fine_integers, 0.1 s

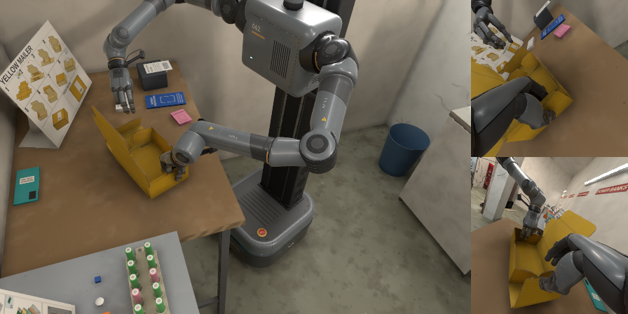R 502 -285 950, 8 33 -94, 51 80 33, 35, tips 17 22 124, 26 73 125, 6 73 125, -13 40 67. L 518 2 842, 12 8 -99, 8 99 9, 4, tips 17 -42 122, 25 -64 123, 6 -62 122, -14 -44 57. Base. Camera 908 673 1743, -48 -49 -72, -75 66 5
50182,-28478,95046,-8356,-29673,-5426,3478,1677,2154,12353,2586,7255,12478,560,7308,12467,-1310,4017,6655,51839,152,84213,1260,30205,1261,376,1688,-4240,12200,2506,-6351,12284,560,-6182,12226,-1363,-4378,5687,0,0,0

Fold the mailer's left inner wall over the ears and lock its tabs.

50068,-26403,95189,-5955,-31044,-3932,3238,1673,2239,12352,2610,7017,12480,560,7208,12467,-1335,4060,6603,51776,142,83195,1123,30418,1372,0,2112,-6858,10869,2481,-5701,12051,560,-5490,11878,-1342,-4266,5806,-1,0,0
